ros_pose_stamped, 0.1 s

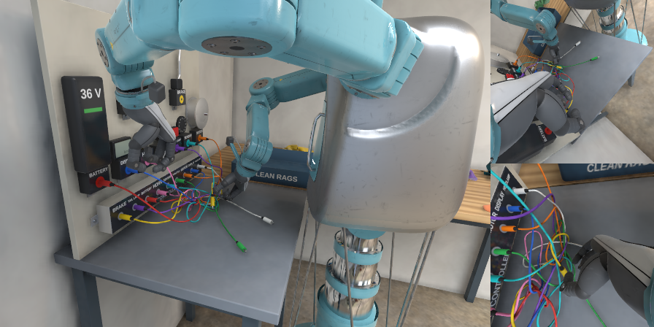R 431 -28 49, 70 34 -62, -17 -77 -61, 12, tips 18 28 106, 17 66 107, 7 43 74. L 438 313 240, 18 28 -94, 13 94 31, 13, tips 18 -28 106, 18 -66 108, 6 -44 74. Base. Camera 119 744 429, 27 -92 -30, -96 -29 4
right_pose: {position: {x: 0.4311, y: -0.0280, z: 0.0491}, orientation: {x: -0.879, y: 0.201, z: -0.338, w: 0.272}}
right_gripper: {position: 0.0117}
right_thumb: {thumb_x: 0.0175, thumb_y: 0.0279, thumb_z: 0.1063}
right_index: {index_x: 0.0174, index_y: 0.0660, index_z: 0.1074}
right_middle: {middle_x: 0.0066, middle_y: 0.0431, middle_z: 0.0740}
left_pose: {position: {x: 0.4383, y: 0.3130, z: 0.2404}, orientation: {x: 0.081, y: 0.982, z: 0.151, w: 0.082}}
left_gripper: {position: 0.0125}
left_thumb: {thumb_x: 0.0176, thumb_y: -0.0275, thumb_z: 0.1065}
left_index: {index_x: 0.0176, index_y: -0.0664, index_z: 0.1077}
left_middle: {middle_x: 0.0064, middle_y: -0.0437, middle_z: 0.0744}
base: {forward: 0.0000, left: 0.0000, turn_left: 0.000}

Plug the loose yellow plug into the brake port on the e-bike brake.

right_pose: {position: {x: 0.4431, y: -0.0239, z: 0.0390}, orientation: {x: -0.879, y: 0.201, z: -0.337, w: 0.272}}
right_gripper: {position: 0.0118}
right_thumb: {thumb_x: 0.0175, thumb_y: 0.0280, thumb_z: 0.1063}
right_index: {index_x: 0.0173, index_y: 0.0657, index_z: 0.1075}
right_middle: {middle_x: 0.0066, middle_y: 0.0433, middle_z: 0.0737}
left_gripper: {position: 0.0123}
left_thumb: {thumb_x: 0.0176, thumb_y: -0.0279, thumb_z: 0.1063}
left_index: {index_x: 0.0177, index_y: -0.0666, index_z: 0.1075}
left_middle: {middle_x: 0.0064, middle_y: -0.0438, middle_z: 0.0745}
